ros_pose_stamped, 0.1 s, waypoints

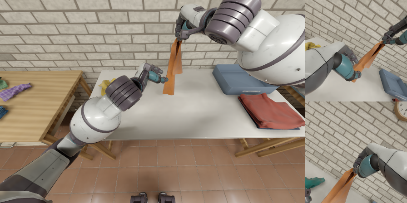R 686 -120 1283, 56 11 -82, 80 15 57, 0, tips 22 53 151, 29 70 153, 7 67 152. L 579 -44 1149, 39 -78 -49, -89 -45 0, 32, tips 22 -32 153, 30 -84 155, 6 -84 155. Base. Head 0 52. Camera 163 0 1484, 62 0 -79, 0 -100 0
right_pose: {position: {x: 0.6865, y: -0.1202, z: 1.2831}, orientation: {x: 0.609, y: 0.734, z: 0.232, w: 0.191}}
right_gripper: {position: 0.0000}
right_thumb: {thumb_x: 0.0218, thumb_y: 0.0534, thumb_z: 0.1510}
right_index: {index_x: 0.0287, index_y: 0.0699, index_z: 0.1534}
right_middle: {middle_x: 0.0066, middle_y: 0.0669, middle_z: 0.1522}
left_pose: {position: {x: 0.5793, y: -0.0441, z: 1.1489}, orientation: {x: 0.737, y: -0.452, z: 0.429, w: 0.264}}
left_gripper: {position: 0.0320}
left_thumb: {thumb_x: 0.0218, thumb_y: -0.0316, thumb_z: 0.1535}
left_index: {index_x: 0.0296, index_y: -0.0838, index_z: 0.1547}
left_middle: {middle_x: 0.0057, middle_y: -0.0841, middle_z: 0.1545}
base: {forward: 0.0000, left: 0.0000, turn_left: 0.000}
head: {pan: -0.001, tilt: 0.907}

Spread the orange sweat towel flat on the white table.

right_pose: {position: {x: 0.6860, y: -0.1202, z: 1.2828}, orientation: {x: 0.610, y: 0.733, z: 0.234, w: 0.191}}
right_thumb: {thumb_x: 0.0249, thumb_y: 0.0776, thumb_z: 0.1400}
right_index: {index_x: 0.0288, index_y: 0.0513, index_z: 0.1456}
right_middle: {middle_x: 0.0062, middle_y: 0.0619, middle_z: 0.1498}
left_pose: {position: {x: 0.5956, y: -0.0595, z: 1.1424}, orientation: {x: 0.749, y: -0.431, z: 0.436, w: 0.252}}
left_gripper: {position: 0.0279}
left_thumb: {thumb_x: 0.0218, thumb_y: -0.0347, thumb_z: 0.1530}
left_index: {index_x: 0.0296, index_y: -0.0815, index_z: 0.1542}
left_middle: {middle_x: 0.0057, middle_y: -0.0826, middle_z: 0.1545}
base: {forward: 0.0000, left: 0.0002, turn_left: 0.000}
head: {pan: 0.015, tilt: 0.905}
